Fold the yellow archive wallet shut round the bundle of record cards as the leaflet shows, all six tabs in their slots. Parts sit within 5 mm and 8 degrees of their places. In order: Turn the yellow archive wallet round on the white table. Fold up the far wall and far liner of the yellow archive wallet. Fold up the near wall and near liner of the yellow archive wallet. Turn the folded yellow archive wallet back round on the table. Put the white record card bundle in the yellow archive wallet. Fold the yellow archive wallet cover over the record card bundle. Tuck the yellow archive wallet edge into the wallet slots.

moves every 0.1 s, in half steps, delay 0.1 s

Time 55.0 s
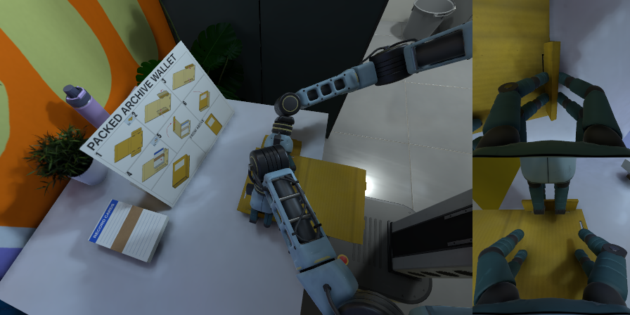C560 R506656316474552419405500530080t519452631i519548631m481548631r481452631e594617380 L498658288491596473470472409007t518514629i519490628m481491628r481513630e532600233

Rr500502501 Lt500481490i500529481m500529481r500469481
hold
Lt500479489i500530479m500530479r500467479
Rm500497501 Li500531479m500531479
L500498500494500501500t500478489i500532478m500532478r500466478
Rm500497500 L501498506486500504500t500478488i500532477m500532477r500465477
L503496510481500507500
Rr500502500 L504496512477500508500
L504496514477500508500
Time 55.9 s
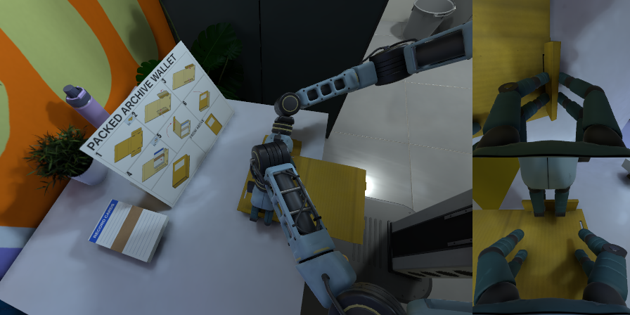C560 R506656316474552419405500530080t519452631i519548631m481548631r481452631e594617380 L498658289489594467471465411007t518514629i519491628m481491627r481513630e532599236

L504494514479500505500
L504494512484500504500
hold
hold
Rr500503501 L503492508
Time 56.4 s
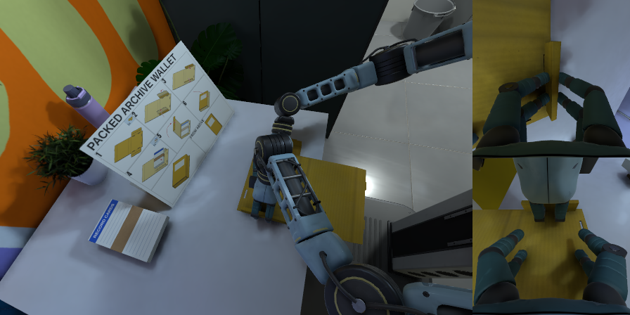C560 R506656316474552419405500530080t519452631i519548631m481548631r481451631e594617380 L498658290486589456473454416007t518514629i519491628m481491627r481513630e532599243

hold
Rm500498501
L503492508498500500500
L503492510494500501500
L503494510490500503500
L503494510490500503500
Rr500504502 L503492510
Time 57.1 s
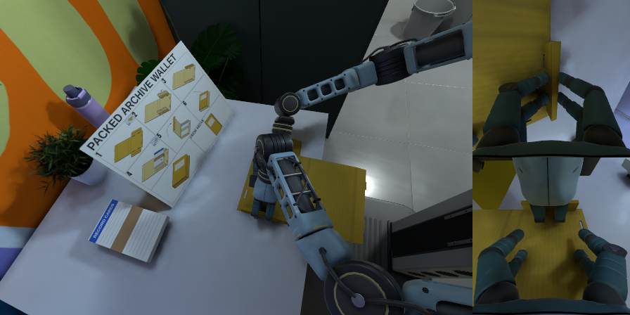C560 R506656316474552419405500530080t519452631i519548631m481548631r481451631e594617380 L498658290485587453473451417007t518514629i519491628m481491627r481513630e533599245

hold
Lm500532476
Rr500504501
Lt500479490i500530479m500531478r500467479
Rm500498501 L503492506t500489496i500516492m500516491r500483492
L500490502t500501500i500499500m500499500r500501500
L500488500508500497500t500502500i500498500m500498500r500502500
